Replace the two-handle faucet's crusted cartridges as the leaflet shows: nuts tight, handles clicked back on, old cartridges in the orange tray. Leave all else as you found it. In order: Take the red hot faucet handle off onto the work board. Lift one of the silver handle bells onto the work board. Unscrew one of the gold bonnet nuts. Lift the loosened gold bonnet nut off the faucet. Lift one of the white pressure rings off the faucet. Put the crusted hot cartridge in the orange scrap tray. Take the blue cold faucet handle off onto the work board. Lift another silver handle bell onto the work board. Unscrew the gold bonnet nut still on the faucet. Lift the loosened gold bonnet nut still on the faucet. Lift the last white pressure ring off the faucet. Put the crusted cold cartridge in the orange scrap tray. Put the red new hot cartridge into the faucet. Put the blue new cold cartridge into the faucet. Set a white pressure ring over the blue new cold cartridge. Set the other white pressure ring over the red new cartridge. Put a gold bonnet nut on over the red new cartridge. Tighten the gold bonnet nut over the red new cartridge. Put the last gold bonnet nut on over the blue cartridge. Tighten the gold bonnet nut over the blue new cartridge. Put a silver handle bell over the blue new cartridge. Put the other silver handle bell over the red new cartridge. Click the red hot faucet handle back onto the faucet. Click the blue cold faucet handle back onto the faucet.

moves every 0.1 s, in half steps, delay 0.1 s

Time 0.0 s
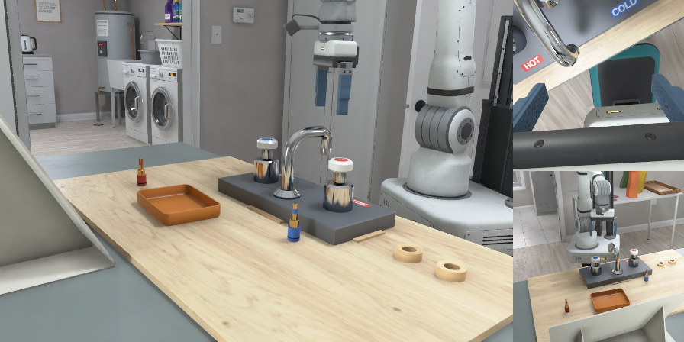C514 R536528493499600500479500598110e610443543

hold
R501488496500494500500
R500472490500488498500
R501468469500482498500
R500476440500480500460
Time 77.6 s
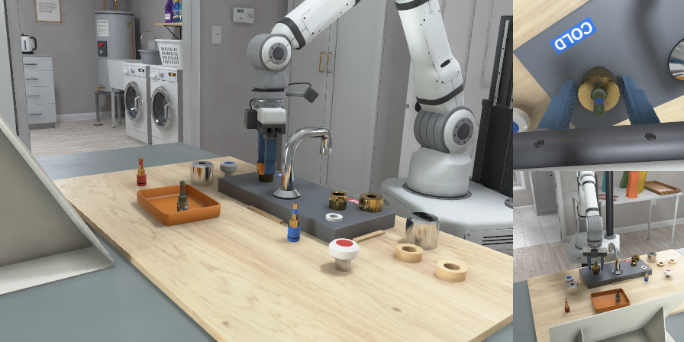C514 R505560493500600500522500402049e577453528

R500498500500546500500
R500500500500588500500
R500500500500608500500
R500500500500612500500
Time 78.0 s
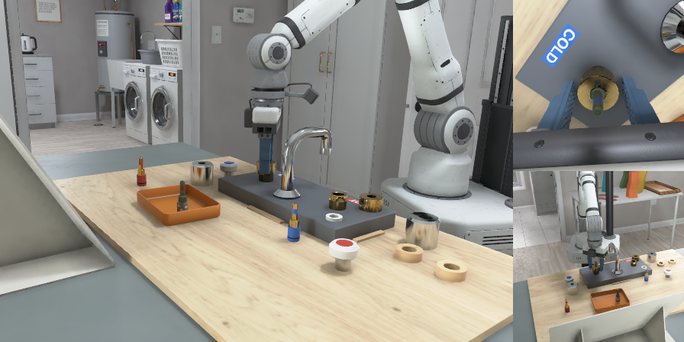C514 R505560493500600500479500402049e577453528

R500500500502612500500
R500500500502612499500
R500500500500612498500
R500498500500614500500
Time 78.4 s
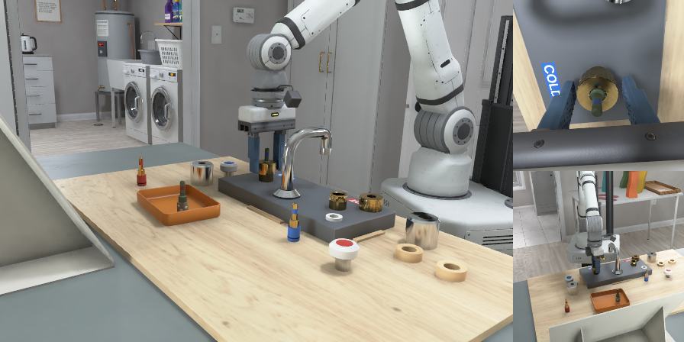C514 R505560493500600500413500450049e577453527

R502498500502614500500
R502500500502612500500
R500500500502612500500
R500500500500612500500
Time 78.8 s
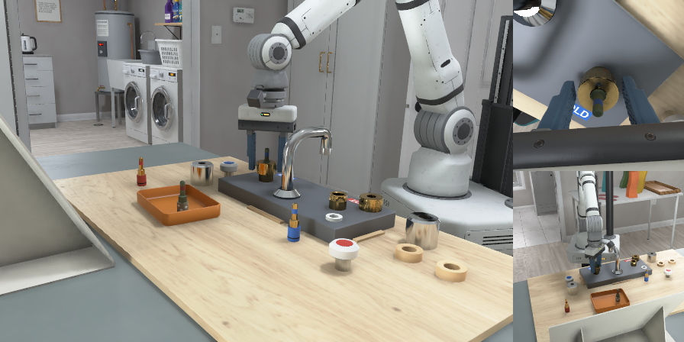C514 R505560493500600500405500531049e577453528

R500500500500612500500
R500500500500612500500
R500498500500612500500
R500500500500612498500
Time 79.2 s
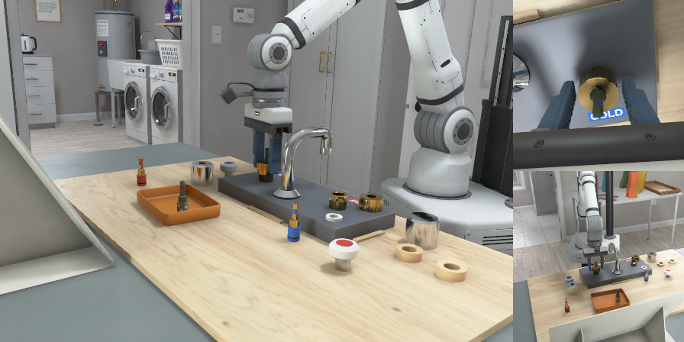C514 R505560493500600500459500591049e577453528

R500500500502612499500
R500500500502612500500
R500498500500612500500
R500498500500612500500
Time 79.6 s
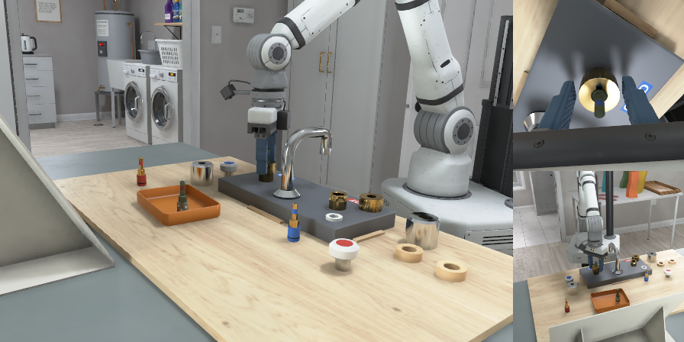C514 R505560493500600500540500592049e577453527

R500500500502612500500
R502500500502612500500
R502500500500612500500
R500500500500612500500
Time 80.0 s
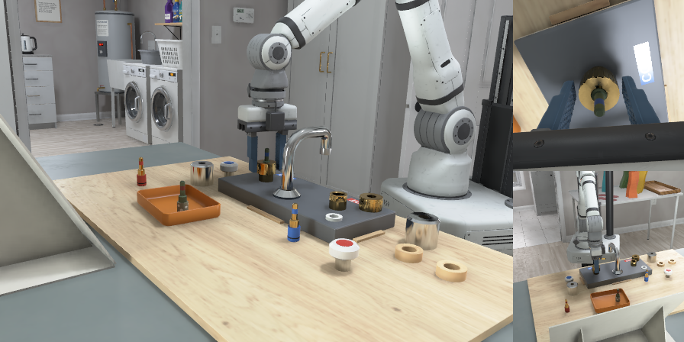C514 R505560493500600500595500533049e577453527

R500500500500612500500
R500500500502612500500
R500500502502612500500
R500500500502604500500
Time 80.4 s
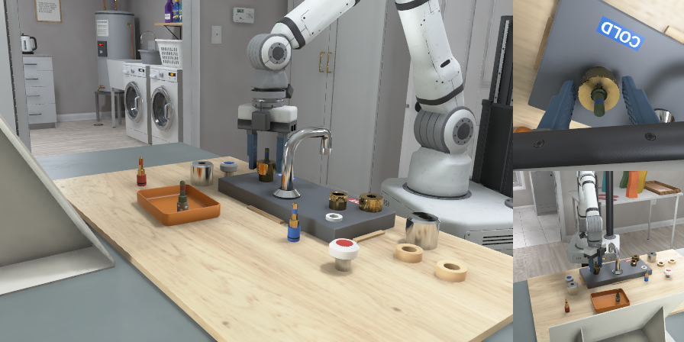C514 R505560493500600500588500452049e577453528

R500498500500566500500
R500498500500524500500
R500500500500504500500
R500500500500500500460
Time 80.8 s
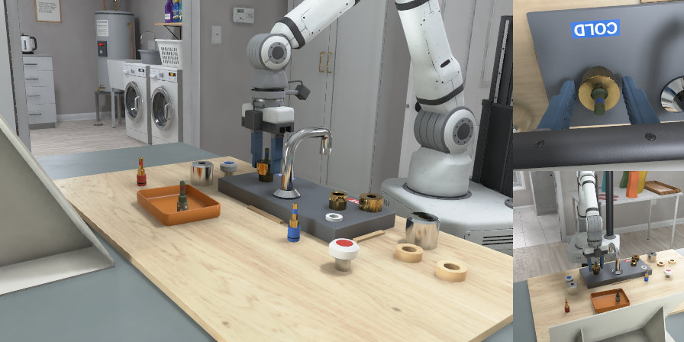C514 R505560493500600500562500422049e577453528

R500500500500500500460
R500500500500500500460
hold
R500500500500500500460
hold
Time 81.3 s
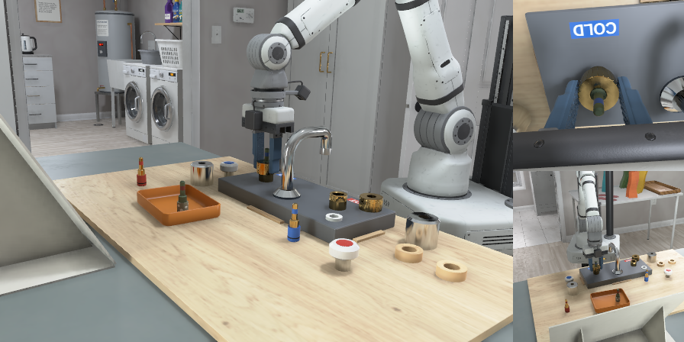C514 R505560493500600500562500421039e577453527

hold
hold
R500498502500454500500
R500498502500406500500
R500498502498388500500
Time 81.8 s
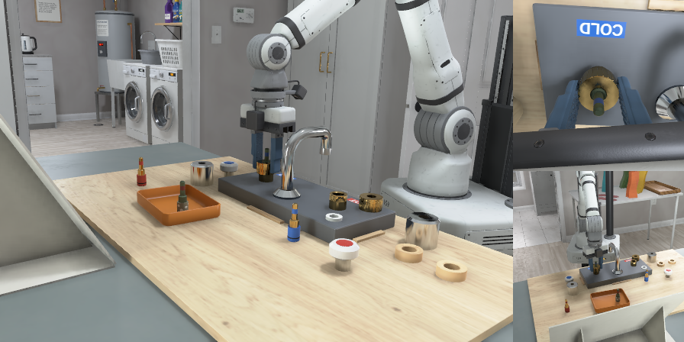C514 R505560493500600500578500437039e577453527

R500498502498388500500
R500498502498386500500
R500498502498386500500
R500498502498386500500
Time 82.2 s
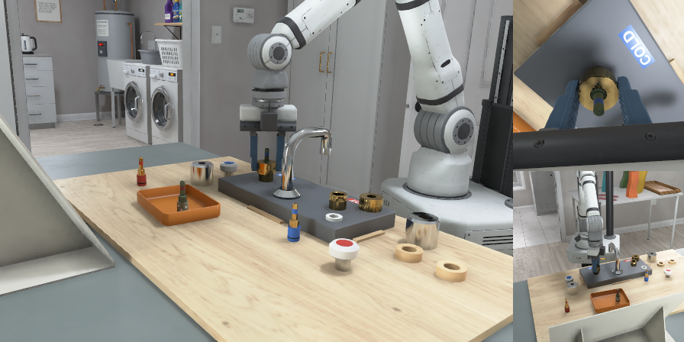C514 R505560493500600501599500515039e577453527

R498498501498386500500
R498498501498386500500
R498498501498388500500
R498498501498388500500
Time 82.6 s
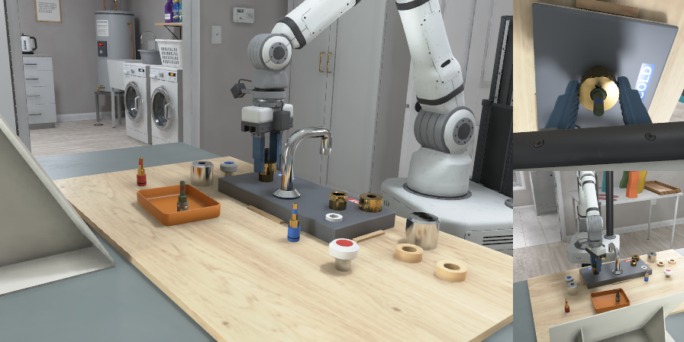C514 R505560493500600500555500583039e577453527

R498498501498386500500
R498498501498386501500
R498498500498386501500
R498498500498386500500
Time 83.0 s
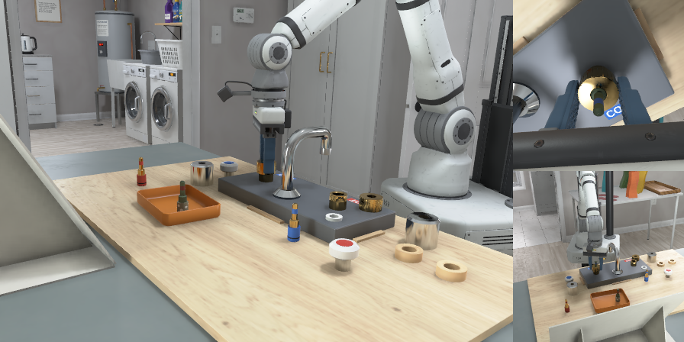C514 R505560493500600501476499597039e577453527

R498498500498386500500
R498498500496386499500
R498498500496386499500
R498498500498388500500
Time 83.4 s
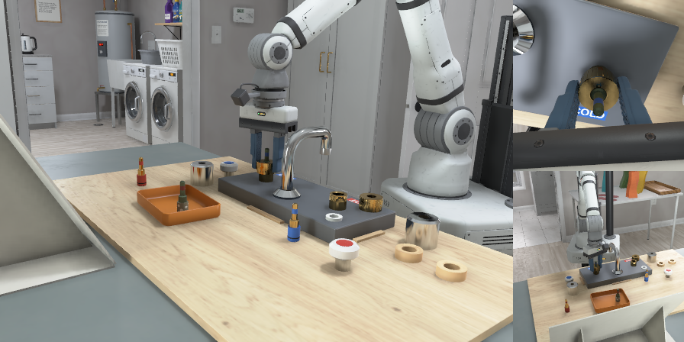C514 R505560493499600501412499547039e577453527

R498498500499388498500
R498498500499386498500
R498498500499386498500
R500498500499386498500
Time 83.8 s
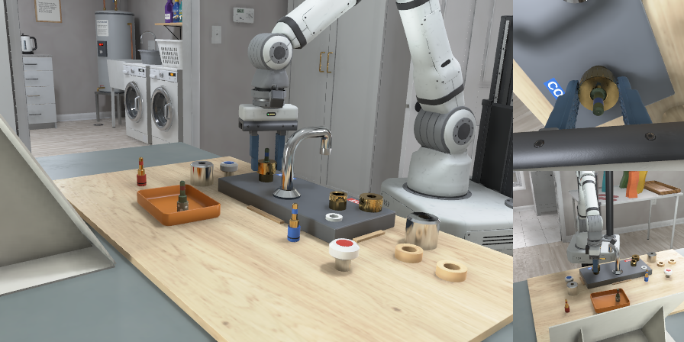C514 R505560493499600500406499466039e577453528

R500498500499388498500
R500498500498388500500
R500498500498388500500
R500498500498388500500
